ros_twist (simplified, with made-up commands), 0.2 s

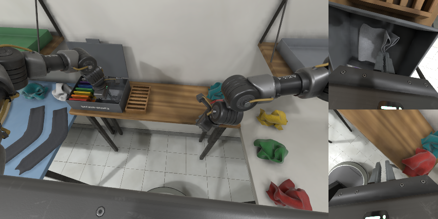R 478 -121 125, 42 19 -89, 79 -56 25, 13. L 624 375 52, 19 0 -98, -98 0 -19, 4. Base. Head 6 54. Camera 123 7 681, 58 6 -81, 10 -99 0

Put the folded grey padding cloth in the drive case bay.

right_twist: {linear: {x: 0.000, y: 0.000, z: 0.000}, angular: {x: 0.00, y: 0.00, z: 0.00}}
right_gripper: {position: 0.013}
left_twist: {linear: {x: -0.033, y: 0.004, z: -0.042}, angular: {x: 0.03, y: 0.25, z: 0.00}}
left_gripper: {position: 0.001}
cmd_vel: {linear: {x: 0.000, y: 0.000}, angular: {z: 0.00}}
head: {pan: 0.00, tilt: 0.00}
